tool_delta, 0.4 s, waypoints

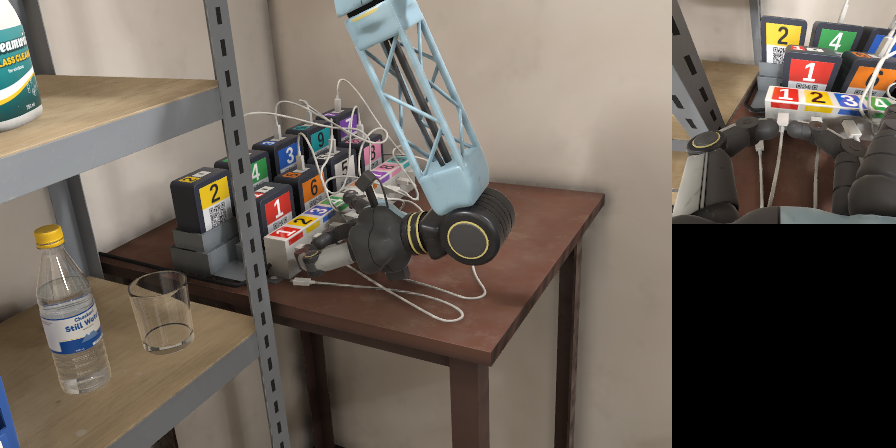R -79 438 997, -84 25 48, 49 -3 87, 9, tips 0 -19 157, 30 126 156, 0 14 159, -30 126 155. Base. Camera 484, -3 37 93, 100 9 0

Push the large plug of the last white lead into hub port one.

R498500501501501500491t500509497i500500500m500488495r500500500 B500500500
